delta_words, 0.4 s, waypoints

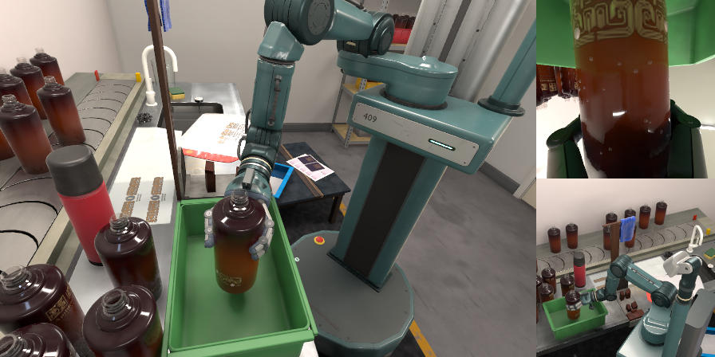R -25 330 280, -17 29 -94, 98 -1 -18, 55, tips 0 -37 121, 10 34 123, -10 31 122. Camera 492, 5 58 81, 100 -8 0

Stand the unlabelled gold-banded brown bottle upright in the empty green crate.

R left 1 down 43 away 1 tipaway 0 close 15t500533491i500469492m500471493
